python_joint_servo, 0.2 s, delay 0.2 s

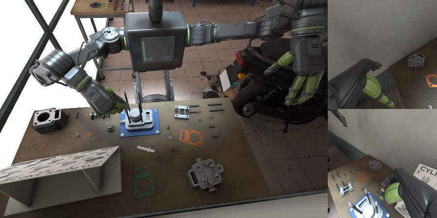R joints 77 60 -44 110 104 -77 40, 432 -169 1050, -21 51 -83, 92 38 0, 1, tips 15 35 124, 16 56 126, 6 45 63, -10 42 56, -22 42 51. L joints 123 49 -79 80 86 -97 31, 515 300 1172, 0 0 -100, -100 0 0, 96, tips 15 12 123, 21 -106 124, 4 -106 125, -13 -107 122, -28 -104 102. Torso joints 299. Base. Camera 760 -98 1498, -54 12 -83, 17 99 3
right.servo_j([1.349, 1.046, -0.760, 1.915, 1.809, -1.352, 0.696])
right.gripper.move(0.001)
right.move_thumb(0.015, 0.035, 0.124)
right.move_index(0.016, 0.056, 0.126)
right.move_middle(0.006, 0.045, 0.063)
right.move_ring(-0.010, 0.042, 0.056)
right.move_little(-0.022, 0.042, 0.051)
left.servo_j([2.152, 0.858, -1.383, 1.400, 1.507, -1.701, 0.536])
left.gripper.move(0.096)
left.move_thumb(0.015, 0.012, 0.123)
left.move_index(0.021, -0.106, 0.124)
left.move_middle(0.004, -0.106, 0.125)
left.move_ring(-0.013, -0.107, 0.122)
left.move_little(-0.028, -0.104, 0.102)
torso.move(0.299)
base.move(0.000, 0.000, 0.000)

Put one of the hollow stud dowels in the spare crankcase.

right.servo_j([1.323, 1.108, -0.707, 1.941, 1.926, -1.389, 0.615])
right.gripper.move(0.000)
right.move_thumb(0.017, 0.046, 0.120)
right.move_index(0.018, 0.044, 0.122)
right.move_little(-0.022, 0.042, 0.050)
left.servo_j([2.152, 0.857, -1.383, 1.399, 1.507, -1.700, 0.536])
